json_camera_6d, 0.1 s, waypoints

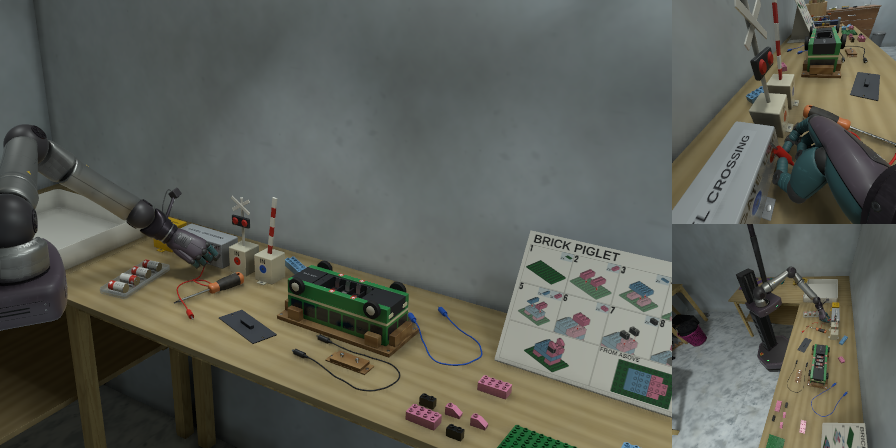R -347 96 2196, 36 50 78, 79 27 -54, 1, tips 19 35 106, 19 57 108, 6 45 63, -10 43 55, -22 42 51. Base. Camera 943, 0 -93 -37
{"arm": {"position": [-0.347, 0.096, 2.196], "rotation": [0.486, -0.821, 0.300, 0.795, 0.272, -0.542], "gripper": 0.001, "thumb": [0.019, 0.035, 0.106], "index": [0.019, 0.057, 0.108], "middle": [0.006, 0.045, 0.063], "ring": [-0.010, 0.043, 0.055], "little": [-0.022, 0.042, 0.051]}, "base": [0.000, 0.000, 0.000]}

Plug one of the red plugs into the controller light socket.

{"arm": {"position": [-0.343, 0.092, 2.203], "rotation": [0.491, -0.816, 0.305, 0.793, 0.275, -0.543], "gripper": 0.000, "thumb": [0.023, 0.058, 0.092], "index": [0.024, 0.035, 0.092], "middle": [0.006, 0.045, 0.062], "ring": [-0.010, 0.044, 0.054], "little": [-0.022, 0.042, 0.050]}, "base": [0.000, 0.001, 0.000]}
